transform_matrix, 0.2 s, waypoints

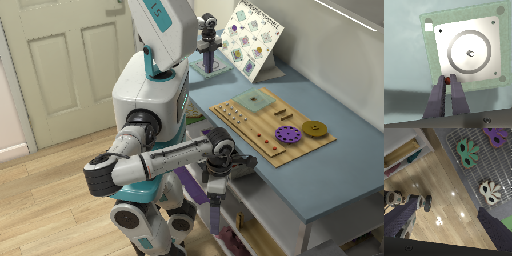R 323 -393 196, 0 0 -100, 0 -100 0, 128. L 129 679 28, 0 0 -100, 72 69 0, 11. Base. Camera 428 -1289 1194, -15 78 -61, 98 18 -2
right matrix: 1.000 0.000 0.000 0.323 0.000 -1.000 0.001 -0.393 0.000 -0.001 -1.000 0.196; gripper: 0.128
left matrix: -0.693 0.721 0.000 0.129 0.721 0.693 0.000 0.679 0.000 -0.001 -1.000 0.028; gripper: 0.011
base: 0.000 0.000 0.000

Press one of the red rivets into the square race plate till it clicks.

right matrix: 1.000 -0.001 0.000 0.323 -0.001 -1.000 0.000 -0.392 0.000 0.000 -1.000 0.197
left matrix: -0.693 0.721 0.000 0.130 0.721 0.693 0.000 0.678 0.000 -0.001 -1.000 0.028; gripper: 0.026
